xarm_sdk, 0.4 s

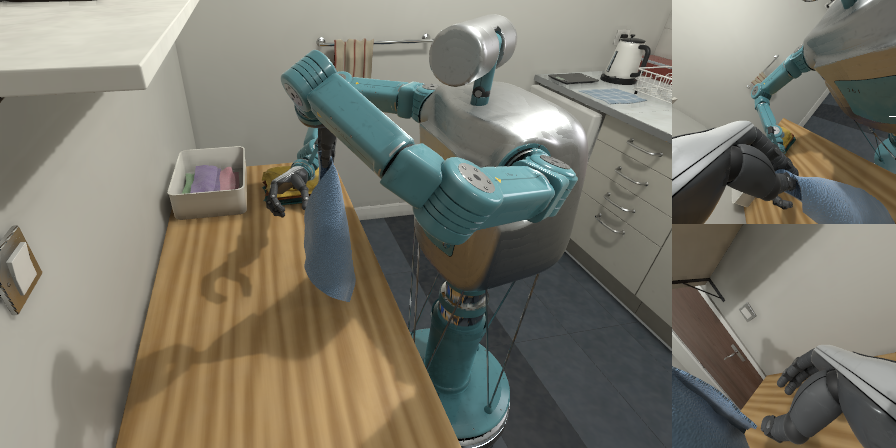R 501 -51 238, -7 96 -28, 100 7 0, 41, tips 15 19 124, 21 75 125, 4 75 125. L 441 68 412, -3 -8 -100, 30 95 -8, 0, tips 12 -41 124, 21 -48 125, 4 -48 126. Base. Camera 613 806 772, -21 -80 -56, -97 25 0
right.set_servo_cartesian([500.6, -50.7, 237.6, 179.9, -73.5, 94.3])
right.set_gripper_position(366)
right.move_thumb(15.0, 18.6, 124.2)
right.move_index(21.1, 75.0, 125.0)
right.move_middle(4.1, 75.0, 125.2)
left.set_servo_cartesian([441.4, 67.6, 412.4, -175.3, -0.3, 162.7])
left.set_gripper_position(0)
left.move_thumb(11.9, -41.4, 123.8)
left.move_index(21.5, -48.4, 125.0)
left.move_middle(3.7, -48.3, 125.9)
base.move(0.0, 0.0, 0.0)

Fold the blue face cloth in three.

right.set_servo_cartesian([485.2, -28.0, 235.9, 180.4, -72.3, 84.0])
right.set_gripper_position(369)
right.move_thumb(15.1, 18.6, 124.2)
right.move_index(21.1, 75.4, 125.1)
right.move_middle(4.1, 74.4, 124.8)
left.set_servo_cartesian([441.5, 67.2, 413.2, -175.3, -0.2, 162.7])
left.move_thumb(20.7, -80.3, 100.6)
left.move_index(17.6, -21.9, 109.4)
left.move_middle(5.5, -33.1, 116.7)
base.move(0.0, -0.2, 0.0)
